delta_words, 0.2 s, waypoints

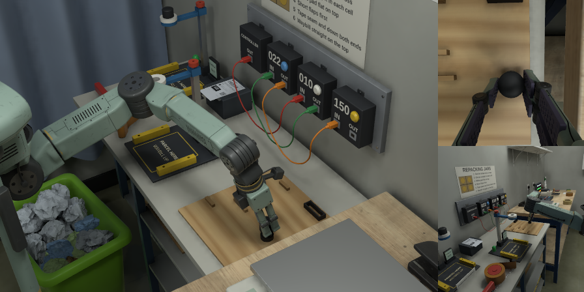R 53 1100 1161, 23 97 12, 48 0 -88, 36. Camera 1165, -3 60 80, 100 6 0

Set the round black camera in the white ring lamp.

R up 13 away 1 close 4
